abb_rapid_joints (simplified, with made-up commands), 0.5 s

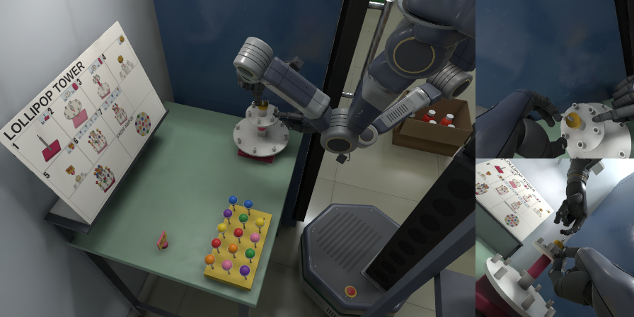R joints -65 7 -11 59 67 54 -64, 364 193 897, 77 32 -55, 44 36 82, 0, tips 33 78 95, 29 110 121, 6 40 64, -10 37 59, -22 38 55. L joints 13 21 22 108 32 -114 -59, 417 281 1029, -1 -2 -100, -75 66 0, 25, tips 15 -27 124, 23 -67 125, 6 -66 125, -10 -40 65, -21 -39 59. Torso joints 707. Base. Camera -102 799 1652, 48 -41 -78, -66 -75 -1
T_ROB_R: MoveAbsJ [-65.4,6.6,-10.6,58.6,66.6,54.0,-63.5], v10, fine, tool0;
T_ROB_R: g_MoveTo 0.0;
T_ROB_R: Set_thumb [33.2,78.0,95.0];
T_ROB_R: Set_index [29.5,110.2,121.0];
T_ROB_R: Set_middle [5.6,40.2,64.0];
T_ROB_R: Set_ring [-10.0,37.4,58.5];
T_ROB_R: Set_little [-22.3,37.7,54.7];
T_ROB_L: MoveAbsJ [13.2,20.7,21.7,107.7,31.6,-114.2,-58.8], v10, fine, tool0;
T_ROB_L: g_MoveTo 24.7;
T_ROB_L: Set_thumb [15.5,-27.2,123.7];
T_ROB_L: Set_index [23.2,-67.4,125.2];
T_ROB_L: Set_middle [6.0,-66.4,124.8];
T_ROB_L: Set_ring [-10.0,-40.2,65.4];
T_ROB_L: Set_little [-21.4,-39.0,59.2];
Set_torso [707.3];
Set_base [0.0,0.0,0.0];

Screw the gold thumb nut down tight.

T_ROB_R: MoveAbsJ [-65.1,5.7,-10.2,60.6,68.5,52.2,-66.3], v20, fine, tool0;
T_ROB_R: Set_thumb [33.2,78.1,94.6];
T_ROB_R: Set_index [27.3,85.5,126.2];
T_ROB_R: Set_middle [5.7,40.7,64.0];
T_ROB_R: Set_ring [-10.0,37.4,58.9];
T_ROB_R: Set_little [-22.1,37.8,54.8];
T_ROB_L: MoveAbsJ [25.7,23.5,29.8,103.4,24.3,-108.5,-53.6], v300, fine, tool0;
T_ROB_L: g_MoveTo 25.5;
T_ROB_L: Set_thumb [14.5,-26.7,124.5];
T_ROB_L: Set_index [23.5,-67.0,125.9];
T_ROB_L: Set_middle [6.0,-67.6,125.6];
T_ROB_L: Set_ring [-10.0,-40.2,66.6];
T_ROB_L: Set_little [-21.2,-39.0,59.8];
Set_base [0.0,-0.1,0.0];
